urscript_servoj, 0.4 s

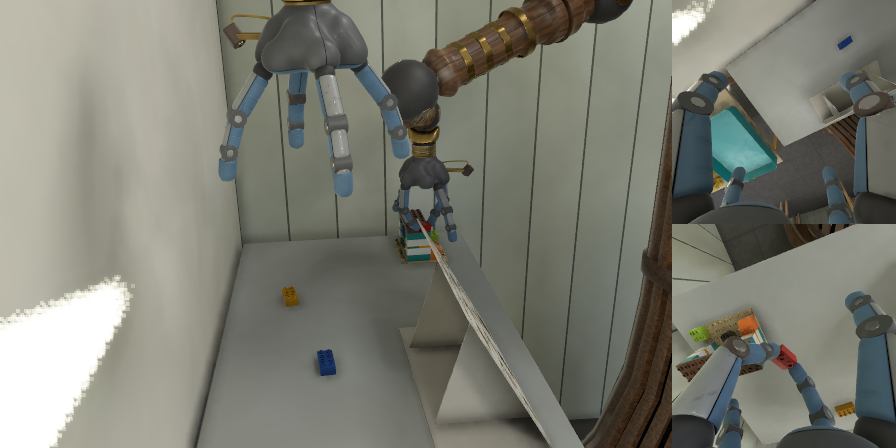R joints -11 74 122 125 123 75 45, 324 -544 142, 0 0 -100, 98 22 0, 25, tips 0 -21 178, 116 0 177, 0 23 178, -127 0 173. L joints 32 98 -83 82 97 -98 141, 773 152 551, 0 0 -100, 0 -100 0, 195, tips 0 110 179, 110 0 179, 0 -110 179, -110 0 179. Torso joints 485. Camera 964 912 769, -25 -90 -37, -96 28 -5
servoj([-0.1925, 1.2867, 2.1307, 2.1745, 2.1405, 1.3072, 0.7797]) # right
rq_move(222) # right
set_thumb([0.000, -0.021, 0.178]) # right
set_index([0.116, 0.000, 0.177]) # right
set_middle([0.000, 0.023, 0.178]) # right
set_ring([-0.127, 0.000, 0.173]) # right
servoj([0.5625, 1.7157, -1.4425, 1.4284, 1.6950, -1.7149, 2.4552]) # left
rq_move(0) # left
set_thumb([0.000, 0.110, 0.179]) # left
set_index([0.110, 0.000, 0.179]) # left
set_middle([0.000, -0.110, 0.179]) # left
set_ring([-0.110, 0.000, 0.179]) # left
set_torso([0.485])

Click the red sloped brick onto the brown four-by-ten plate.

servoj([-0.0559, 1.3143, 2.1069, 2.1043, 2.0901, 1.2619, 1.0267]) # right
rq_move(242) # right
set_thumb([0.000, -0.003, 0.166]) # right
set_middle([0.000, -0.005, 0.161]) # right
set_ring([-0.130, 0.000, 0.171]) # right
servoj([0.5622, 1.7147, -1.4436, 1.4283, 1.6945, -1.7146, 2.4552]) # left
